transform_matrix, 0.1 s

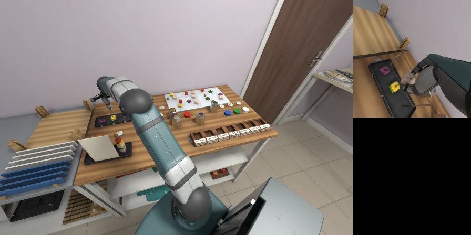R 783 2 980, 0 1 -100, 100 -3 0, 15, tips 15 25 124, 16 66 125, 7 44 63. Base. Head -42 44. Camera 1 118 1521, 54 -48 -69, -67 -74 0
matrix: 0.032 0.999 0.003 0.783 0.999 -0.032 0.010 0.002 0.010 0.003 -1.000 0.980; gripper: 0.015; thumb: 0.015 0.025 0.124; index: 0.016 0.066 0.125; middle: 0.007 0.044 0.063
base: 0.000 0.000 0.000
head: -0.731 0.767

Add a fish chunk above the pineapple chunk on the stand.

matrix: 0.153 0.988 0.017 0.783 0.983 -0.154 0.095 0.001 0.097 0.003 -0.995 0.972; gripper: 0.001; thumb: 0.016 0.032 0.123; index: 0.016 0.059 0.123; middle: 0.007 0.044 0.064
